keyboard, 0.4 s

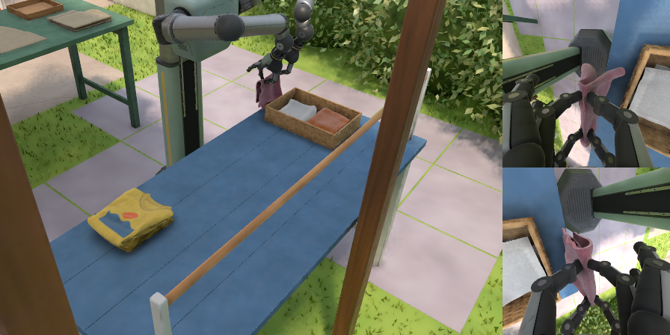R 88 968 1901, -29 89 34, -70 -45 56, 3, tips 0 -12 143, 23 77 145, 0 8 144, -23 78 145. L 150 968 1984, -43 88 18, 68 45 -57, 3, tips 0 9 143, 23 -77 145, 0 -12 146, -23 -78 145. Base. Camera 1908, 2 61 79, 100 -3 0

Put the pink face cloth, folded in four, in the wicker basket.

R> d16 f26 s10 q2 l1 x3 L> d15 f26 s10 q1 l1 x3
